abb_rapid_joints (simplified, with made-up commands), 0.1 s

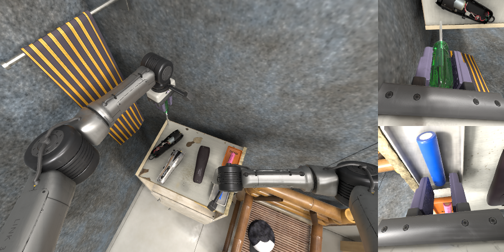R joints 45 42 -89 115 36 -83 112, 371 -178 27, 16 -10 -98, 54 84 0, 28. L joints 76 2 -80 48 73 -88 90, 654 8 209, -1 0 -100, -70 71 1, 28. Torso joints 535. Base. Head -10 60. Camera 226 -12 767, 49 -9 -87, -17 -98 0
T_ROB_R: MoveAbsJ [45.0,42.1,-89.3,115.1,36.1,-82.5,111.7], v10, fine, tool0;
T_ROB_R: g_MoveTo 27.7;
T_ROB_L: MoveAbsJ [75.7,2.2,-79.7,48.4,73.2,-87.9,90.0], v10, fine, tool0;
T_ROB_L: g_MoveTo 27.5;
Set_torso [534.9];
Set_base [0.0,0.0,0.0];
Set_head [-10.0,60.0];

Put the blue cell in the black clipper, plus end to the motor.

T_ROB_R: MoveAbsJ [45.1,42.1,-89.3,115.0,36.1,-82.6,111.7], v10, fine, tool0;
T_ROB_R: g_MoveTo 8.7;
T_ROB_L: g_MoveTo 0.0;
